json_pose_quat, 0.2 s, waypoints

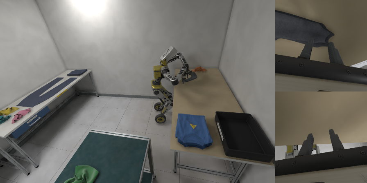R 287 -281 932, 0 0 -100, -4 -100 0, 42. L 400 -28 863, 7 3 -100, -87 -48 -7, 39. Base. Camera -172 -1970 1913, -11 84 -54, 99 5 -13
{"right": {"position": [0.287, -0.281, 0.932], "rotation": [0.002, -1.000, 0.018, 0.002], "gripper": 0.042}, "left": {"position": [0.400, -0.028, 0.863], "rotation": [0.031, -0.860, 0.509, -0.020], "gripper": 0.039}, "base": [0.000, 0.000, 0.000]}

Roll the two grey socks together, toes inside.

{"left": {"position": [0.402, -0.026, 0.847], "gripper": 0.042}}
